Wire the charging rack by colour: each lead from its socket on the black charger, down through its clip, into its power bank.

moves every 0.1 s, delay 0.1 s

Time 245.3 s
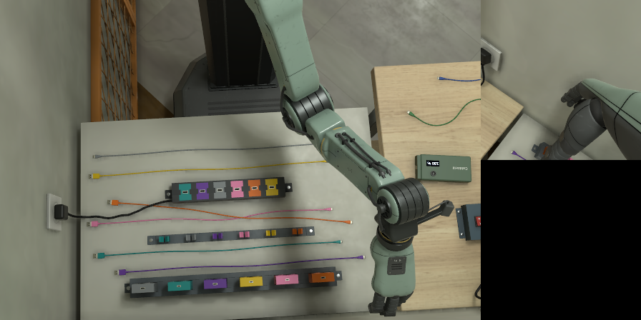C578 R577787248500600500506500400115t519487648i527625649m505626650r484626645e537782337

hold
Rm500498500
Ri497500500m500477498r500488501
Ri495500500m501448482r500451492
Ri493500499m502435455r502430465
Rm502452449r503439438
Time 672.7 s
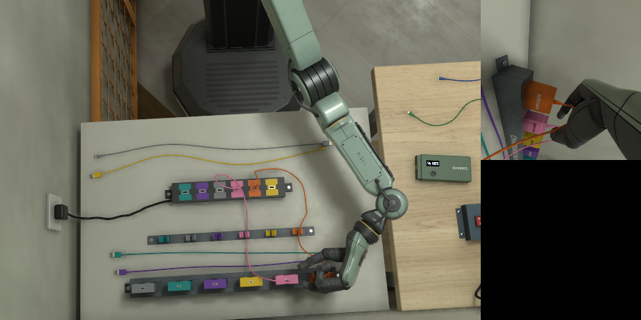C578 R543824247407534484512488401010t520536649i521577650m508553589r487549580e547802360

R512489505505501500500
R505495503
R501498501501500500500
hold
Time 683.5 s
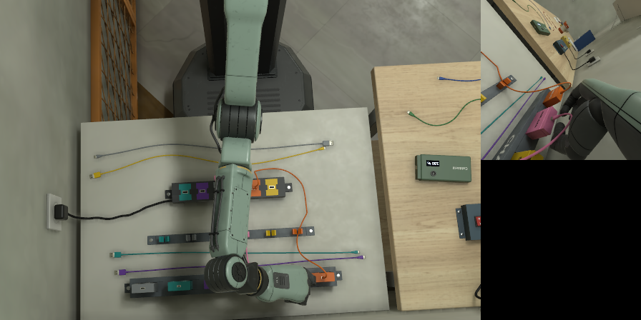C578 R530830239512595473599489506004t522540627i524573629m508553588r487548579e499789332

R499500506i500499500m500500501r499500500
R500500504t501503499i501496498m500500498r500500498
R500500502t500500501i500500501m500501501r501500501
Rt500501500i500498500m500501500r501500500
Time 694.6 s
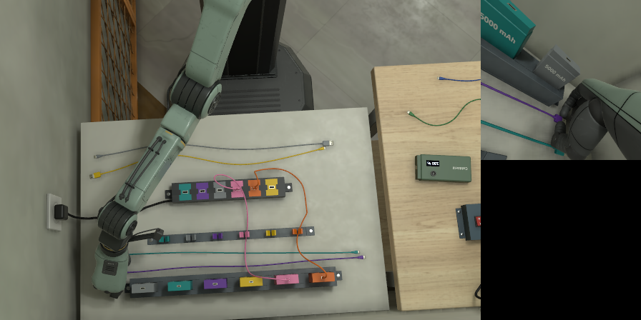C578 R421857247483598503481499402001t523541628i525570629m508552586r487548576e475797350

Rt500502499
hold
Rm500500499
Rt500503499
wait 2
R501501501
R501498501
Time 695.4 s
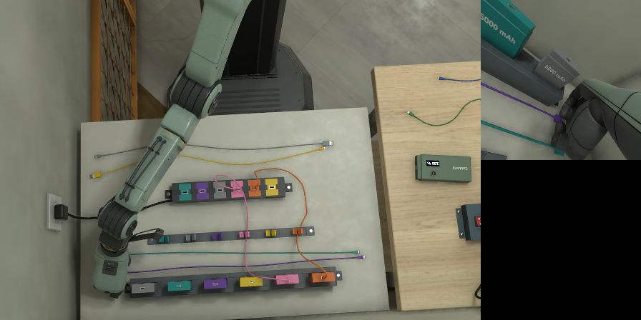C578 R421857247483598503481500402001t522541628i524570630m508552583r487549574e475797350

R501493502i500496499
R501488504
R501485510500498500500
R502486516500496500500t500504499i501495498m500500499r500500499
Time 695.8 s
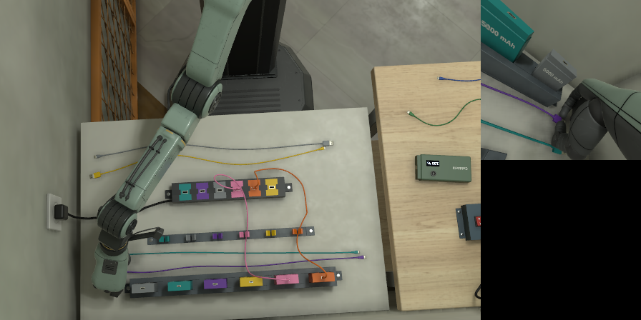C578 R421853248483598503482500402001t522541628i524569630m508552583r487549574e475799352

R503491522500494500500t500505499m500501498r500500498
R504497527500491500500t500506498i501494497m500501497r500501498
R505500530500489500500t501507497i501493497r500501498
R505502529501489500500t501508497m500500498r500501498
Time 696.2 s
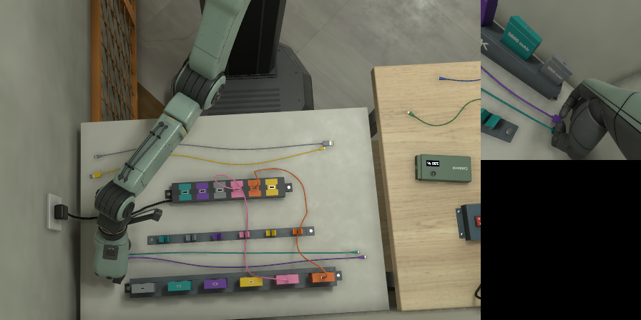C578 R423850259482598500493499400001t522541629i524569630m508553581r487550572e478805362

R504507523501492499500t501508496i502492496m500500498r500501498
R502512515500496499500
R501514509t501510495i502490495m500501497r500501498
R501513505501500500500
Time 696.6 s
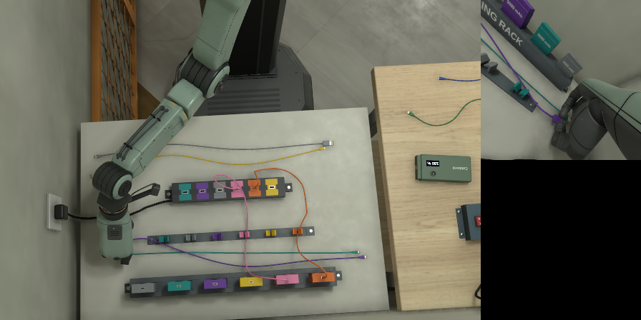C578 R424854268482598499503499400001t523541629i525569631m508553578r486551570e479807368

R500510502
R500505500
R500504500
hold
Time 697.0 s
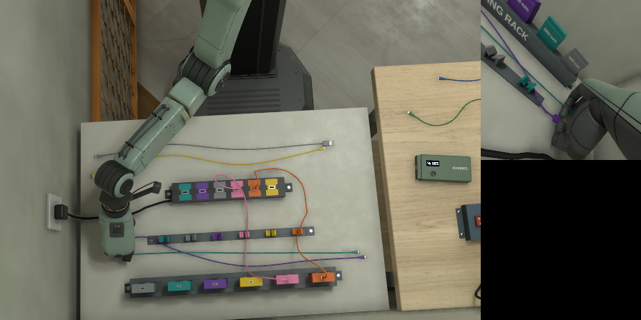C578 R425856269482598499503500400001t522542628i525569631m508554576r486552569e479807368

hold
Rt501504499i501495497r500500499
Rt500500501i500499500r500500501
Rt500499500i500501500r500500501
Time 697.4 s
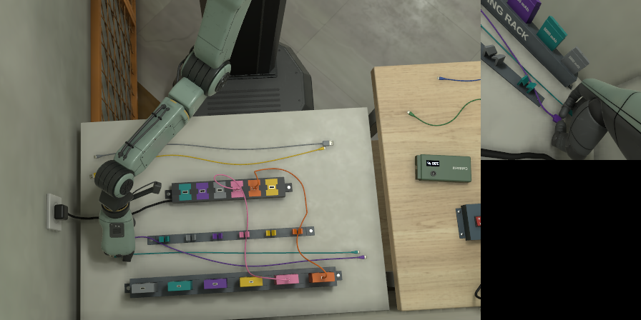C578 R424856269482598499503500400001t522542628i525569631m508554576r486552568e479808368

R500503500r500500501
Rt500498500i500502500
Rr500500499
Rt500494501i499507500m500500501r500499500
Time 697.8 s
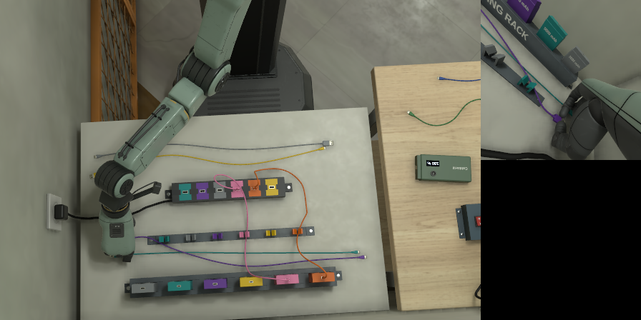C578 R424857269482598499503500400003t522540628i525570630m508554576r486552569e479808368

Rt500493501i498509501m500499506r500498505
Rt500495501i498510501m500498509r500497508
Rt500499500m500498509r500498508
Rt500502500m499500507r500499505
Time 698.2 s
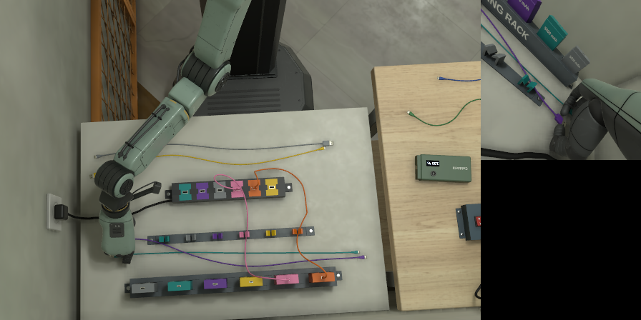C578 R424857269482598499503500400012t522534629i523578630m508552584r487549575e479808368

R500500499r500500503
R500498499r500500502
R500494499500502499500m500500501
R499488498500507498500i500498500
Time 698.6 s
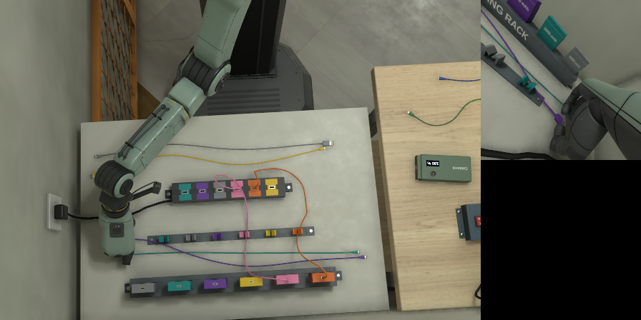C578 R424856269483598500503500400011t522536629i523581631m508553589r487549579e479808368

R499483497501513497500i500496500m500500501
R499481496501520495500
R498480494500526494500
R498483494500529494500i500499499
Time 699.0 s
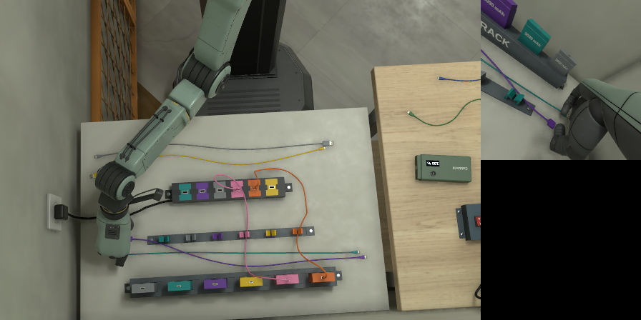C578 R424849267489599504478501402010t522536629i523577631m508553589r487549579e480807365

R498487494500530494500
R499492494500530494500
R500497495499530495500
R501501496499531497500
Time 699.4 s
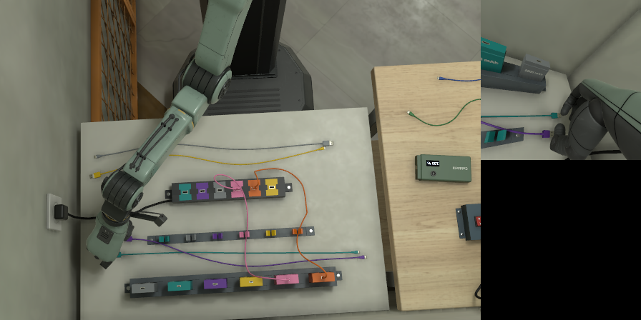C578 R424844265502600505433505426009t522536629i523577630m508553589r487549579e481805360

R502504497499531498500
R502506498499531499500
R503508499499531500500
R503508499498530501500
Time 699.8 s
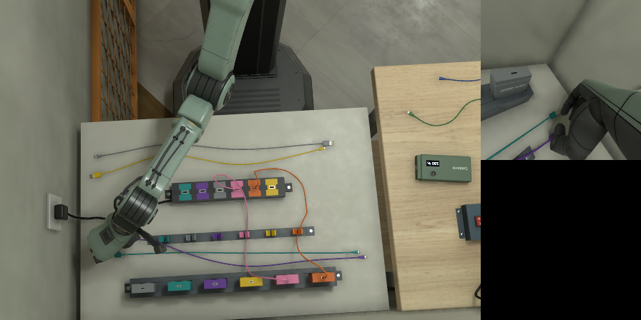C578 R425846264506600501409506460009t522536629i523577630m508553589r487549579e483803355

R504508500497530501500
R504507501497530502500
R505504501496530504500
R505502502495531504500
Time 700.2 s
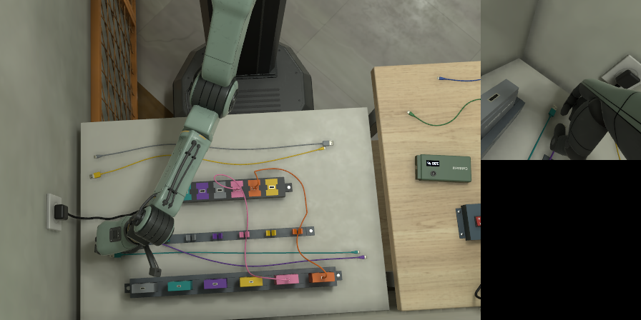C578 R426849264502600494400503505009t522536629i523577630m508553589r487549579e486800349

R505500502494530504500
R505499502494529505500
R504498502493530506500
R505497502493530506500
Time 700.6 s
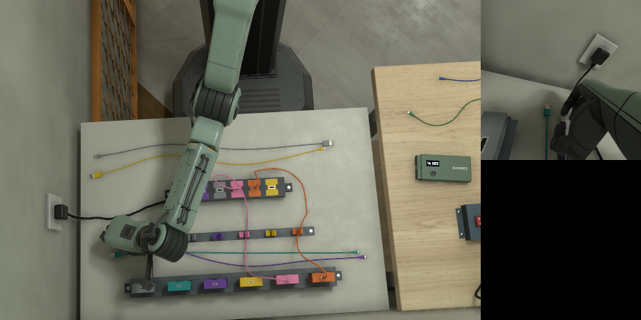C578 R428849264490599486413499549009t522536629i523577630m508553589r487549579e487795342

R506496502493529507500
R506496503493528508500
R506496505493528508500
R505500505494524507500
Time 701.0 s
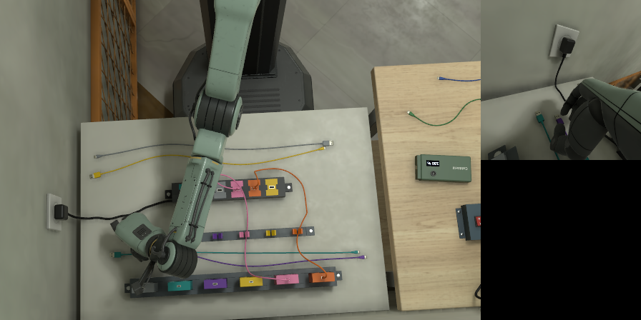C578 R430847266469594483448498585009t522536629i523577630m508553589r487549579e488789334

R504507503495518506500
R503513502497512504500
R502514501499506501500
R501510500
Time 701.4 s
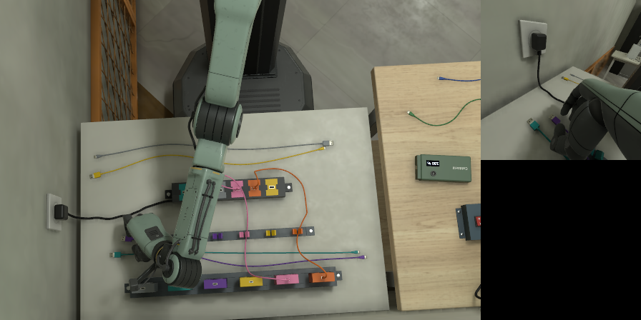C578 R431852267460591486466500594009t522536629i523577630m508553589r487549579e488784329

hold
hold
hold
hold
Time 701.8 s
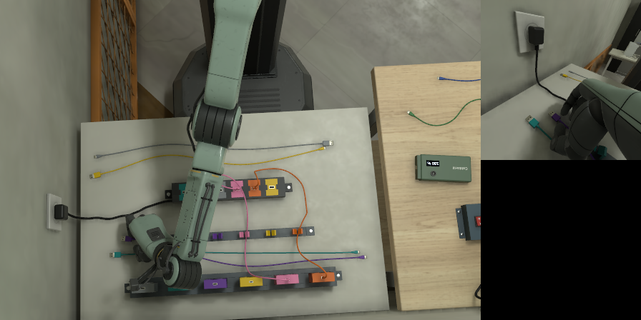C578 R431853267461591486466500594009t522536629i523577630m508553589r487549579e487783329

R495494503500502503500
R490489507500504507500
R486488515501506510500
R484491522501507511500
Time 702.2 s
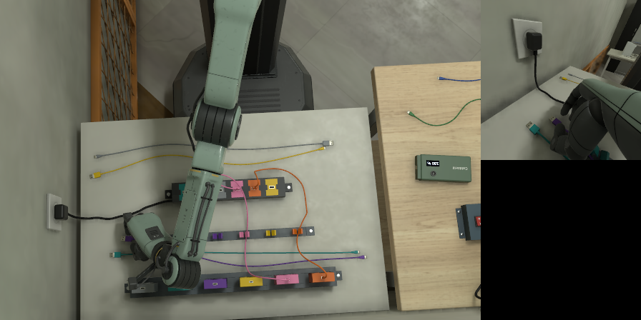C578 R428849269454588488470498595009t522536629i523577630m508553589r487549579e487785330

R488498522501506509500
R493504517502504506500
R497504510
hold
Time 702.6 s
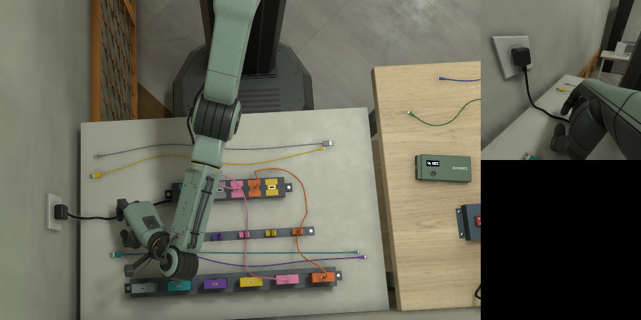C578 R423849278443582494478492597009t522536629i523577630m508553589r487549579e487788334

R500500500500500501500
hold
hold
R501499500
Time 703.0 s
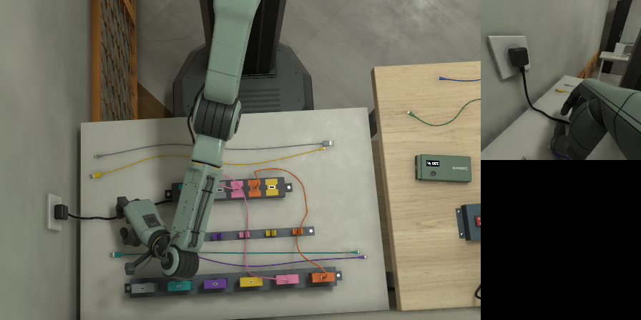C578 R423849278443582494478492597009t522536629i523577630m508553589r487549579e487788334

R501494500e500495501
R500487500e500487500
R500481500e500482500
R500479501e500481501
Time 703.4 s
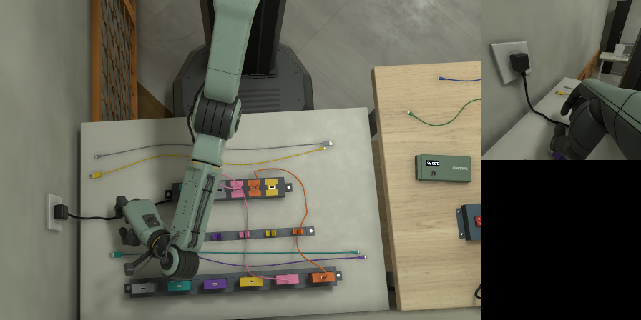C578 R423844278443582494478492597009t522536629i523577630m508553589r487549579e487784334

R500483501e500480500
R500492500e500487499
hold
hold
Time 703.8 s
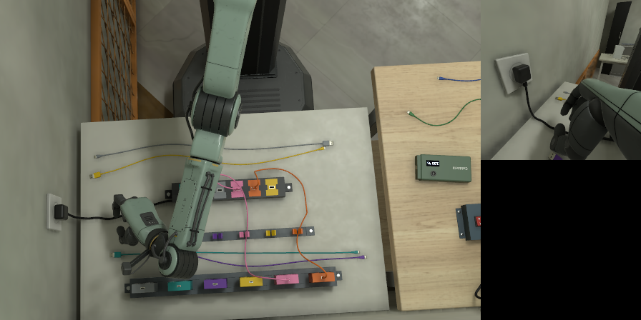C578 R423839278443582494478492597009t522536629i523577630m508553589r487549579e487778334

hold
hold
hold
B506500500
B518500500
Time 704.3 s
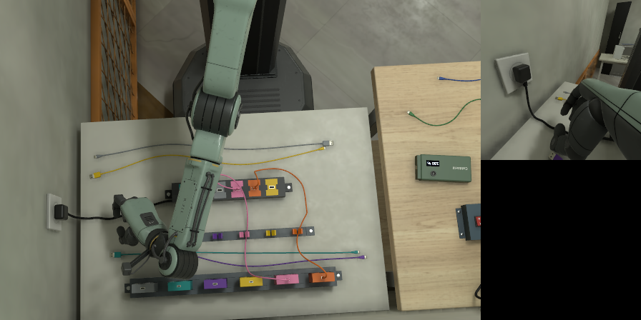C578 R423839278443582493478492597009t522536629i523577630m508553589r487549579e487779333

B530500500
R500502496 B534500501
B529500501
B516500500
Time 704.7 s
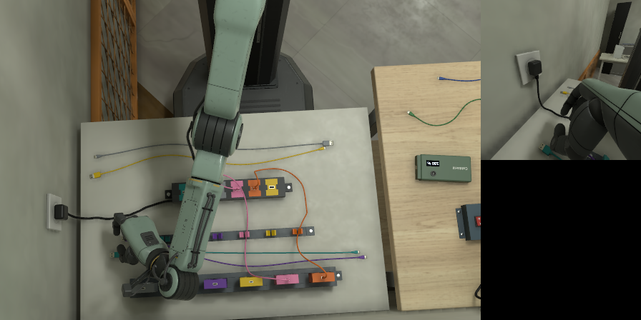C578 R424840262443582494478491597009t522536629i523577630m508553589r487549579e488779320

hold
hold
hold
hold
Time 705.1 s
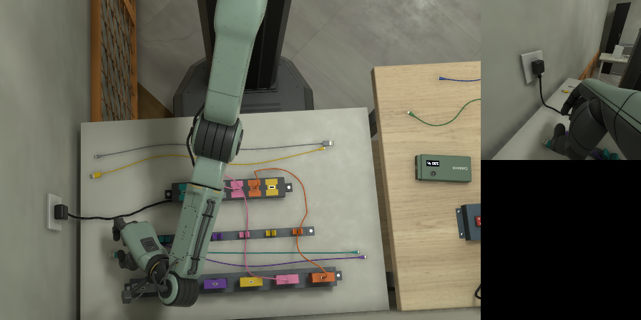C578 R424838264443582493478492597009t522536629i523577630m508553589r487549579e488779319

hold
hold
hold
R499504505499501499500
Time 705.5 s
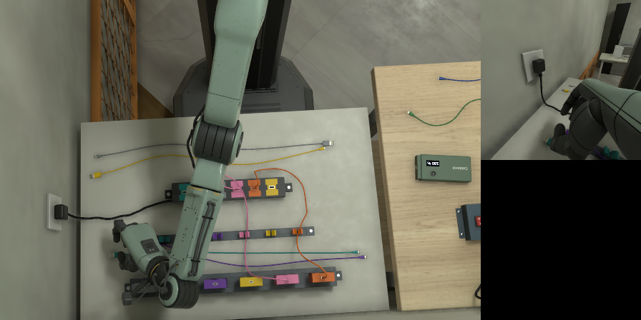C578 R424839263443582494478492597009t522536629i523577630m508553589r487549579e488779319

R499510507499503498500
R502514506498506494500
R507516505497509490500
R510516505497509489500
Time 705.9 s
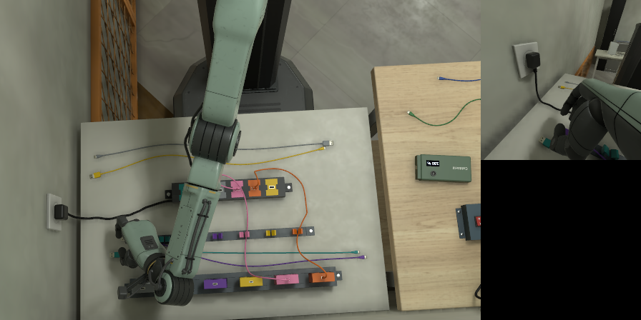C578 R425845266449586496486497599009t522536629i523577630m508553589r487549579e486777318

R511516504498507490500
R508515502499504494500
R504512500499502497500
R501507499
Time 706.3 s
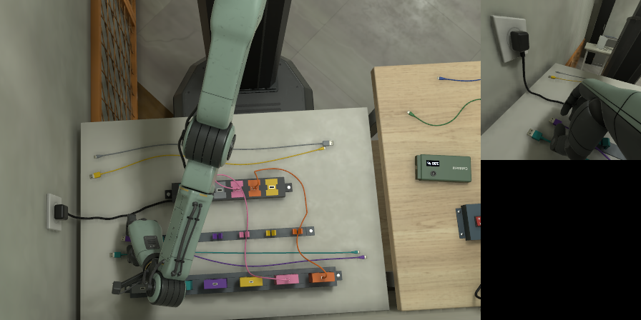C578 R429852267458591497494500600009t522536629i523577630m508553589r487549579e484774316

R500502500
hold
hold
R498503502
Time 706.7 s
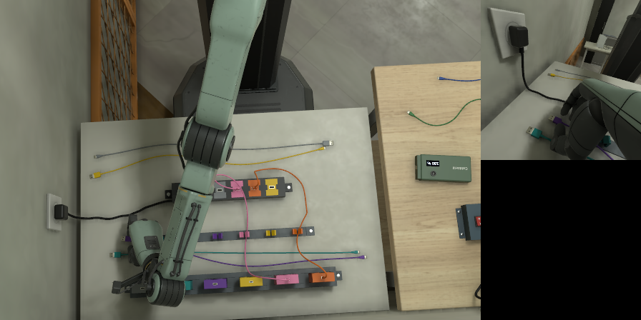C578 R429852267458591497493500600009t522536629i523577630m508553589r487549579e483774316

R496506504
R495507505501501500500
R496508504
R498508502
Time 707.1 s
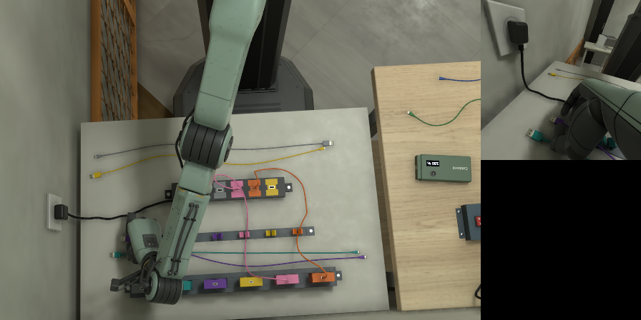C578 R427855269458591498494499600009t522536629i523577630m508553589r487549579e482773314

R499508501
R500506500
R500504500
R500504501500500500500
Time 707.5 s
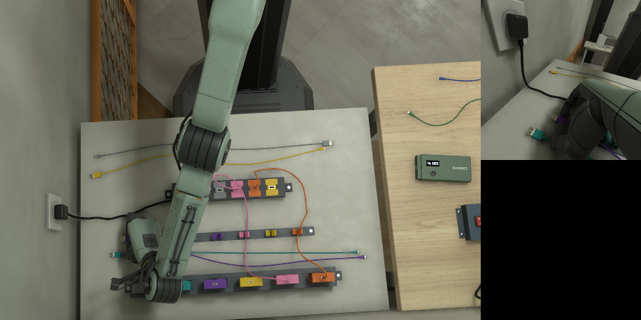C578 R427857269458591498494500600008t522537628i523577630m508553589r487549579e481770312

Rt500498502
Ri500500501
R500504501t500500501i500498500
Rt500503499i501495498m500500496r500500497
Rt500507498i501492497
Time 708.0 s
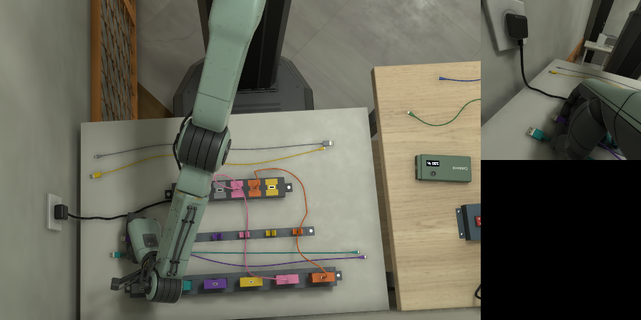C578 R427857269458590497494500600007t523538628i524576630m508553589r487549579e481770312

Ri501493497m500500496r500500496
Rt500506499i501495499m500500496r500500497
Rm500500496r500500497
Rt500505499i501495499m500500496r500500497
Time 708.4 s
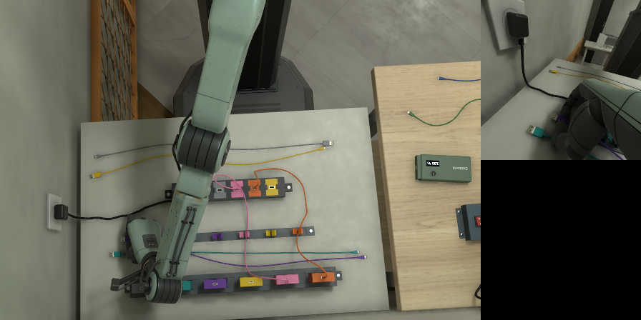C578 R427858268458591497494500600001t523542626i524572629m508553584r487549575e481770312

Rt500506498i501494498m500500496r500501497
Rm500500496r500501497
Rt500507498i501493498r500501497
Rm500501497r500501497
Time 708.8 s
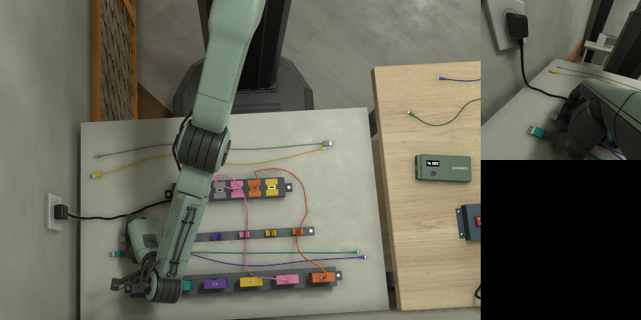C578 R427858269458591498494500600001t523542627i525571629m508553578r487550571e481770312

hold
hold
Rt500508497i501493497r500501498
hold
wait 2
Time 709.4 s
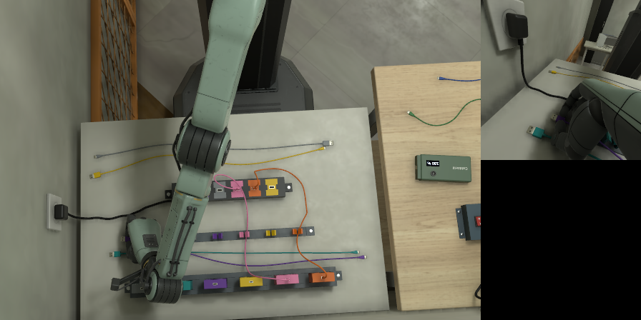C578 R427858269457590498494500600001t523542627i525571630m508554576r486551567e481770312

R500502502
hold
hold
hold
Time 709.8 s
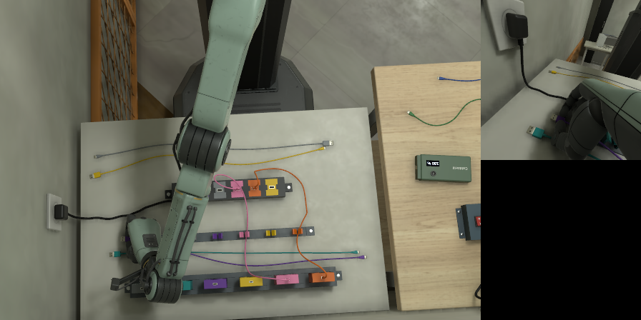C578 R427857269458590498494500600001t523542627i525571630m508554576r486551567e481770313

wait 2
R500502501
R500500501
R500497501
R500493501
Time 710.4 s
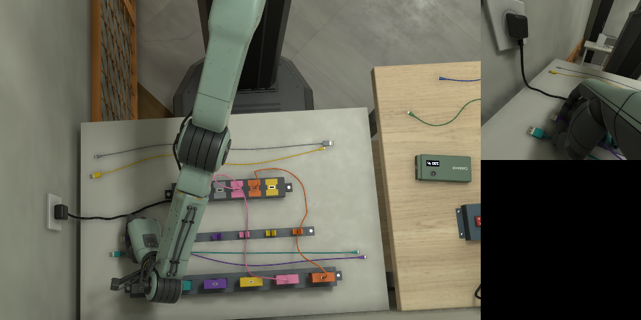C578 R427857269458591498494500600001t522542627i525571630m508554576r486551567e482772314

R499485500500499503500t501505499i501495498
R499478500501497507500t501502500i500497499
R499471499501494514500t501503499i500497498r500500501
R499466499501491521500t501504498i500496497
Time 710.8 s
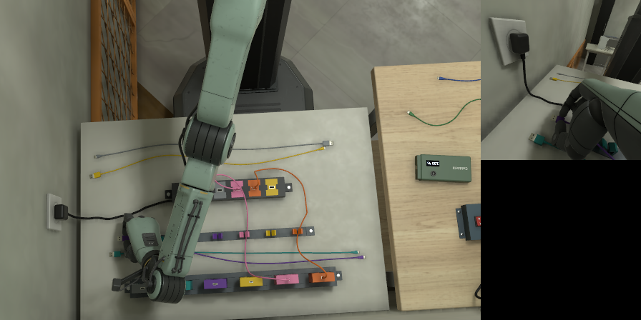C578 R425845268445583495488498599001t523542628i524571630m508554576r486551567e486779320

R500460501501488528500i501495497
R501455502500487532500t501506497i501494497
R501451505499485532500t501507497i501493497
R500449506499483532500
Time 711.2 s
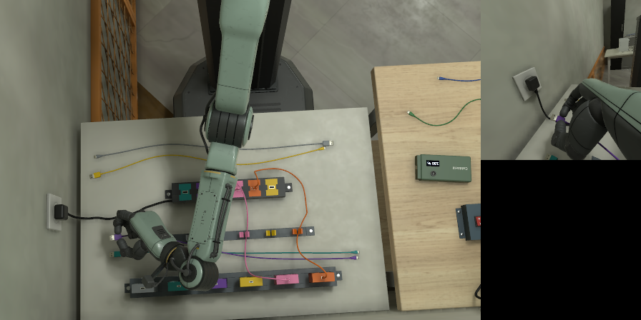C578 R424824269417552480470488595001t523542628i524571630m508554576r486551568e496792334

R500447507499482530500
R499444506501480528500t501508496i502492496
R499442504503479525500
R499442502504479522500
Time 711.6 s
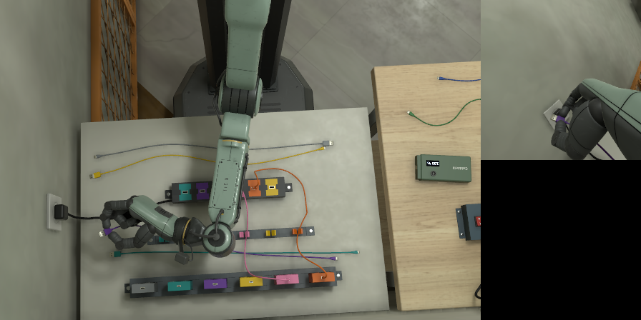C578 R424798270413521454450471582001t523542628i525571630m508554576r486551568e501802355

R500441501505481519500
R500441500505482517500
R499440501505482515500
R499440502506483514500
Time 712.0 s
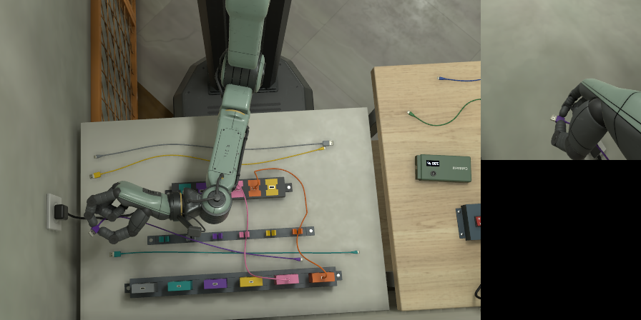C578 R423771270426508433439452563001t523542628i525571630m508554576r486551568e502806370

R498440504506483513500
R498441504506483512500
R499445504505485512500
R500450503504486511500
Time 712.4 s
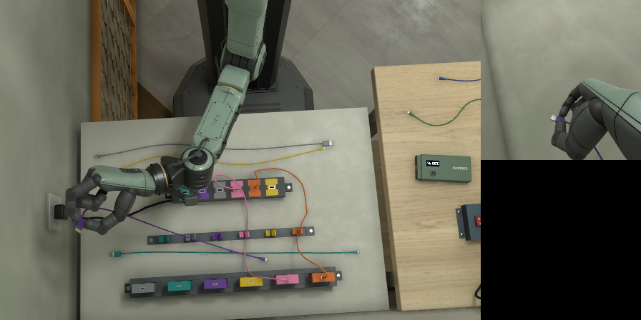C578 R423746270442504418436436542001t523542628i525571630m508554576r486551568e502806377

R501455502504488511500
R501460501502490510500
R501464501500492509500
R501466501500493509500
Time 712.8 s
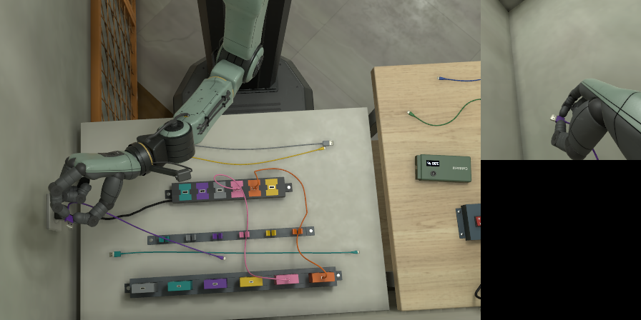C578 R424729270454500411440426531001t523542628i525571630m508554576r486551568e499806375

R500467500500494508500
R500468500499494508500t501508497i500493497r500501499
R499469500499495507500t501505498i500495498m500501499
R499469501499495507500t501506498
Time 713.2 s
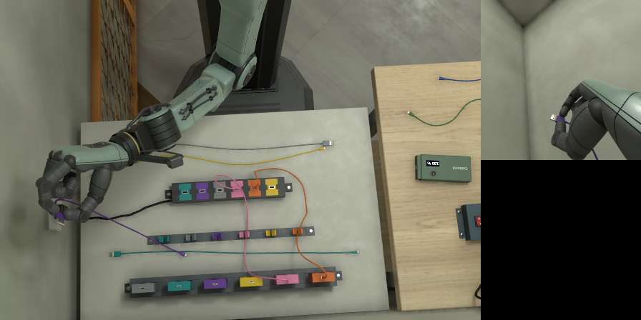C578 R424715270462494407447420527001t523542628i524571630m508554576r486552567e494805369

R499471502499495507500t501503499i501496499
R500473502499495506500m500500501r500499501
R500474502499495506500
R500474502499495506500t500504498i500497498m500499501
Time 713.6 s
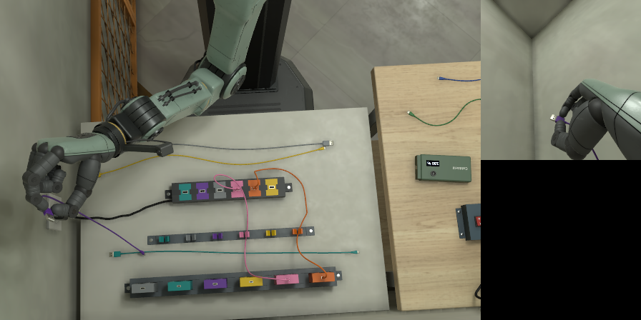C578 R425704271469490405452416524001t523542629i525571631m508554576r486551568e487802363

R501476504499495506500
R504480506500494506500
R505482507501494506500
R505482508500494507500
